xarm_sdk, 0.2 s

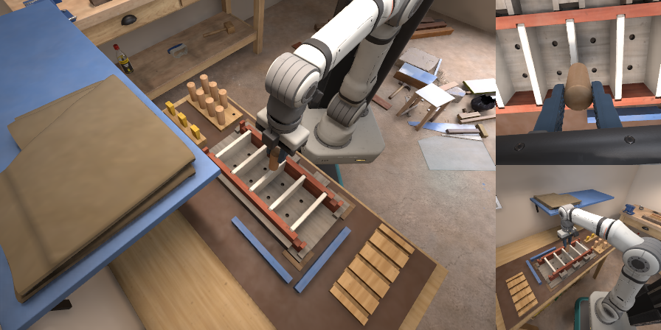R 367 -309 201, 0 -1 -100, 74 68 -1, 28. Base. Camera 671 -382 683, -49 0 -87, 2 100 -1
arm.set_servo_cartesian([367.1, -309.0, 200.6, -179.5, 0.6, 132.7])
arm.set_gripper_position(217)
base.move(0.0, 0.0, 0.0)

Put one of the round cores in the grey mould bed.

arm.set_servo_cartesian([417.8, -288.4, 183.4, -179.9, 0.7, 132.7])
arm.set_gripper_position(7)
base.move(-0.2, 0.0, 0.0)
